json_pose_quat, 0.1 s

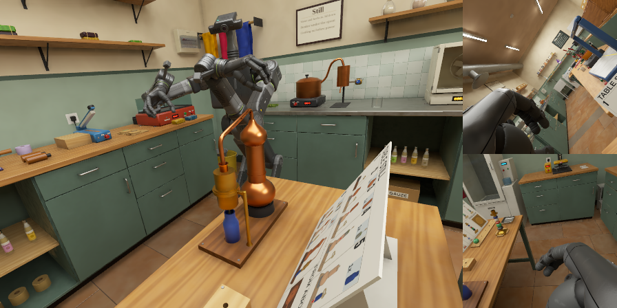R 531 -5 343, 18 70 -69, 97 -25 0, 66, tips 15 6 125, 23 87 126, 6 87 125, -10 40 66, -21 39 60. L 440 389 413, -23 67 -71, -16 -74 -65, 23, tips 15 -28 124, 24 -65 126, 6 -65 125, -10 -40 66, -21 -39 59. Base. Camera 1107 725 446, -76 -56 -33, -56 82 -11
{"right": {"position": [0.531, -0.005, 0.343], "rotation": [0.242, -0.727, -0.562, -0.311], "gripper": 0.066, "thumb": [0.015, 0.006, 0.125], "index": [0.023, 0.087, 0.126], "middle": [0.006, 0.087, 0.125], "ring": [-0.010, 0.040, 0.066], "little": [-0.021, 0.039, 0.060]}, "left": {"position": [0.440, 0.389, 0.413], "rotation": [0.358, -0.924, 0.033, 0.135], "gripper": 0.023, "thumb": [0.015, -0.028, 0.124], "index": [0.024, -0.065, 0.126], "middle": [0.006, -0.065, 0.125], "ring": [-0.010, -0.040, 0.066], "little": [-0.021, -0.039, 0.059]}, "base": [0.000, 0.000, 0.000]}

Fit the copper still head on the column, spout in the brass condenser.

{"done": true}
